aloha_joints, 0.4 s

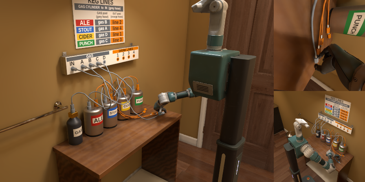R joints 33 35 -67 93 -4 -86 29, 517 -228 27, -3 -75 -66, 96 16 -21, 12, tips 15 27 124, 15 67 125, 6 43 74, -10 40 66, -21 39 60. Torso joints 785. Base. Camera -442 1031 727, 67 -67 -32, -71 -71 1
[0.573, 0.612, -1.164, 1.620, -0.074, -1.501, 0.509, 0.13, 0.015, 0.027, 0.124, 0.015, 0.067, 0.125, 0.006, 0.043, 0.074, -0.010, 0.040, 0.066, -0.021, 0.039, 0.060, 0.785, 0.000, 0.000, 0.000]

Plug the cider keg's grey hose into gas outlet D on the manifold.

[0.563, 0.604, -1.168, 1.592, -0.085, -1.480, 0.518, 0.13, 0.016, 0.027, 0.124, 0.016, 0.066, 0.125, 0.006, 0.043, 0.074, -0.010, 0.041, 0.066, -0.021, 0.039, 0.060, 0.785, 0.000, 0.000, 0.000]
